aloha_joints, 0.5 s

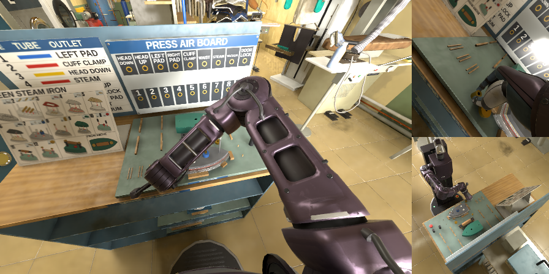R joints 101 -1 -119 118 -134 70 -65, 386 125 38, 0 0 -100, 94 35 0, 3, tips 12 28 104, 13 50 105, 5 37 60, -8 34 53, -18 33 48. Torso joints 728. Base. Head -6 47. Camera 130 -9 519, 68 -7 -73, -10 -99 0
[1.758, -0.018, -2.083, 2.058, -2.334, 1.213, -1.141, 0.03, 0.012, 0.028, 0.104, 0.013, 0.050, 0.105, 0.005, 0.037, 0.060, -0.008, 0.034, 0.053, -0.018, 0.033, 0.048, 0.728, 0.000, 0.000, 0.000, -0.105, 0.821]

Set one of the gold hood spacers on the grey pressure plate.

[1.861, 0.019, -2.002, 2.099, -2.210, 1.215, -1.197, 0.00, 0.016, 0.046, 0.098, 0.016, 0.034, 0.099, 0.005, 0.037, 0.056, -0.008, 0.034, 0.049, -0.018, 0.033, 0.044, 0.728, 0.000, 0.000, 0.000, -0.105, 0.821]
